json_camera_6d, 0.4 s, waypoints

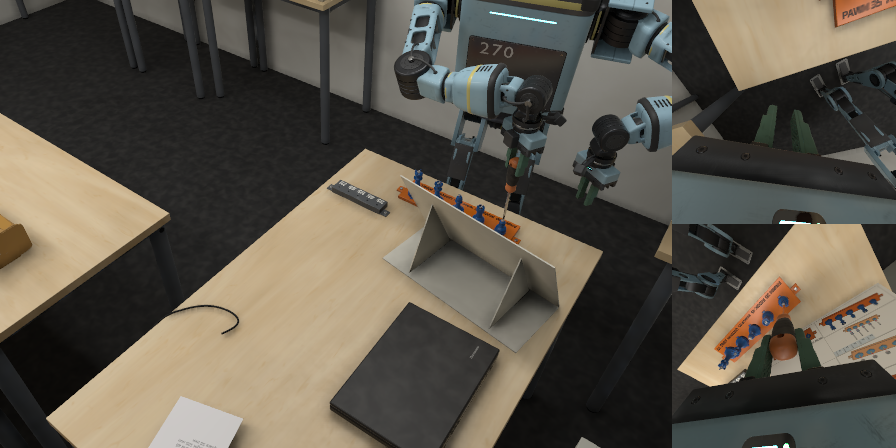R 453 -145 1488, 0 73 68, 39 63 -67, 31. L 669 -72 1579, -1 72 69, -39 -64 66, 21. Base. Camera 1898, 0 -73 -69
{"right": {"position": [0.453, -0.145, 1.488], "rotation": [0.921, -0.268, 0.284, 0.390, 0.630, -0.672], "gripper": 0.031}, "left": {"position": [0.669, -0.072, 1.579], "rotation": [-0.920, 0.266, -0.289, -0.393, -0.638, 0.662], "gripper": 0.021}, "base": [0.000, 0.000, 0.000]}

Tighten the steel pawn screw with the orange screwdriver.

{"right": {"position": [0.457, -0.141, 1.486], "rotation": [0.257, -0.661, 0.705, 0.966, 0.171, -0.191], "gripper": 0.000}, "left": {"position": [0.669, -0.071, 1.580], "rotation": [-0.920, 0.267, -0.288, -0.393, -0.639, 0.661], "gripper": 0.021}, "base": [0.000, 0.000, 0.000]}
